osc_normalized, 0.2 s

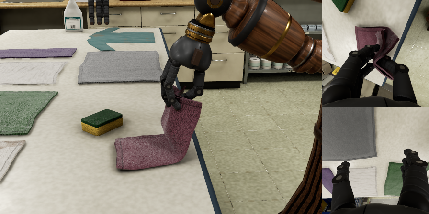R 699 -237 234, 0 0 -100, 0 100 0, 126, tips 0 -75 145, 23 74 147, 0 74 147, -23 74 147. L 512 281 123, 34 1 -94, -94 -5 -34, 3, tips 0 13 144, 23 2 145, 0 -8 149, -23 6 142. Camera 606 1095 433, -7 -93 -37, -100 8 -1

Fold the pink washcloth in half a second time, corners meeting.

[0.000, 0.000, 0.000, 0.000, 0.000, 0.000, -1.00, 0.000, 0.000, 0.000, 0.000, 0.000, 0.000, 0.000, 0.000, 0.000, 0.000, 0.000, 0.000, -0.101, -0.016, -0.052, -0.003, -0.115, -0.001, 1.00, 0.000, 0.000, 0.000, 0.000, 0.000, 0.000, 0.000, 0.000, 0.000, 0.000, 0.000, 0.000]
